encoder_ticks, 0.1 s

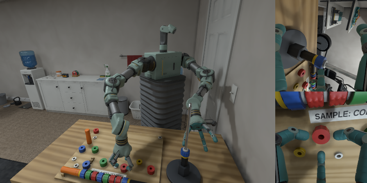R joints 67 65 -97 60 -105 73 -38, 439 -580 47, 0 -1 -100, -98 -22 0, 52, tips 0 -34 134, 30 17 135, -30 17 135. L joints 80 -13 -116 60 32 -41 -49, 634 -239 173, 71 -50 -50, 65 16 75, 142, tips 0 82 147, 71 -41 147, -71 -41 147. Torso joints 505. Base. Camera 968 -763 671, -82 44 -35, 48 87 -4
2811,2787,947,2734,858,2875,1612,52,0,-34,134,30,17,135,-30,17,135,2953,1895,733,2729,2412,1579,1492,142,0,82,147,71,-41,147,-71,-41,147,505,0,0,2048

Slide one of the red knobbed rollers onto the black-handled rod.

2770,2759,957,2687,883,2839,1601,44,0,-28,132,26,15,132,-26,15,132,2953,1896,733,2730,2411,1578,1492,142,0,82,147,71,-41,147,-71,-41,147,505,0,0,2048
